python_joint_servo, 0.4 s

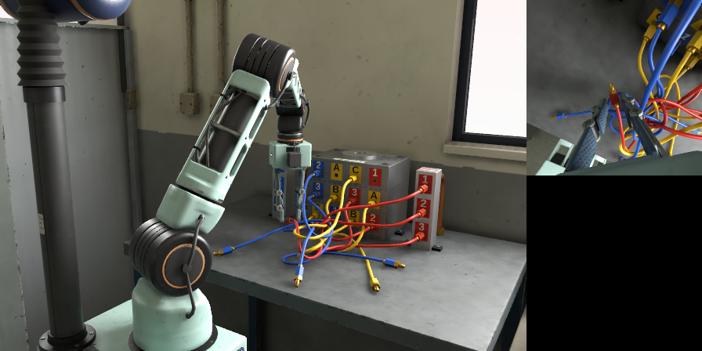R joints 22 30 43 89 -21 70 -21, 535 80 92, 0 0 -100, 72 -69 0, 30. Torso joints 248. Base. Camera -515 -555 474, 81 55 -23, 56 -83 0
arm.servo_j([0.380, 0.516, 0.756, 1.556, -0.369, 1.221, -0.368])
arm.gripper.move(0.030)
torso.move(0.248)
base.move(0.000, 0.000, 0.000)

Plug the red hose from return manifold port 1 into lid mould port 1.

arm.servo_j([0.400, 0.528, 0.780, 1.570, -0.390, 1.207, -0.355])
